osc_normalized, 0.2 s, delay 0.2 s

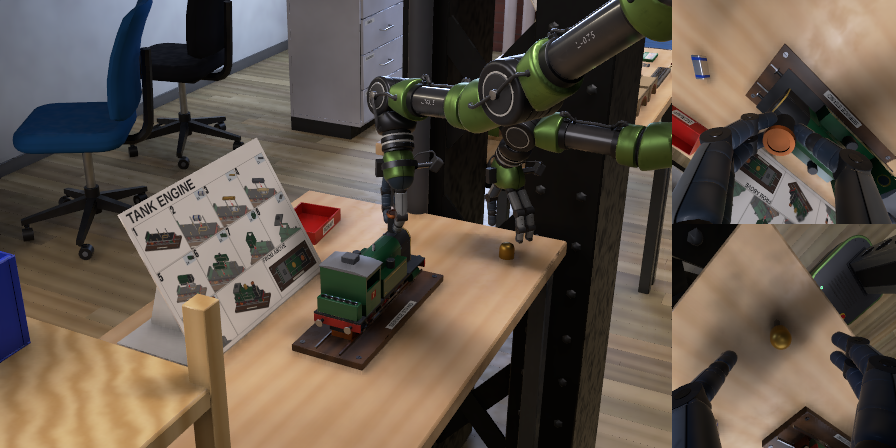R 467 -294 919, -11 8 -99, -78 61 13, 104, tips 0 -61 145, 12 59 147, -12 59 147. L 608 -47 1006, 9 -11 -99, -60 79 -14, 17, tips 0 18 144, 12 -16 146, -12 -17 146. Base. Camera -81 1423 1756, 44 -79 -42, -88 -48 -2

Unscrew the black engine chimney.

[0.000, 0.000, 0.000, 0.000, 0.000, 0.000, -0.65, 0.000, 0.000, 0.000, 0.000, 0.000, 0.000, 0.000, 0.000, 0.000, -0.002, -0.007, -0.002, 0.008, 0.006, 0.661, 0.97, 0.000, 0.000, 0.000, 0.000, 0.000, 0.000, 0.000, 0.000, 0.000, 0.000, 0.000, 0.000]
